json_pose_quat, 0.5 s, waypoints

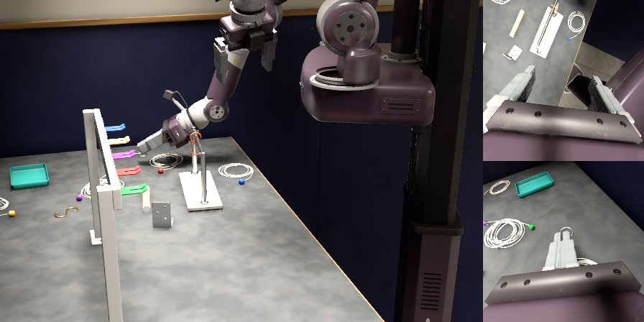R 585 -172 949, 86 18 -48, 21 -98 0, 2. L 265 118 1234, 12 -42 -90, -82 -56 15, 94. Base. Camera 58 1431 1532, 15 -92 -35, -99 -16 -1
{"right": {"position": [0.585, -0.172, 0.949], "rotation": [0.054, -0.856, -0.090, -0.507], "gripper": 0.002}, "left": {"position": [0.265, 0.118, 1.234], "rotation": [0.162, 0.869, -0.441, 0.152], "gripper": 0.094}, "base": [0.000, 0.000, 0.000]}

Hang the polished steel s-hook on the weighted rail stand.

{"right": {"position": [0.586, -0.171, 1.071], "rotation": [0.063, -0.854, -0.107, -0.505], "gripper": 0.004}, "left": {"rotation": [0.162, 0.869, -0.441, 0.153]}}
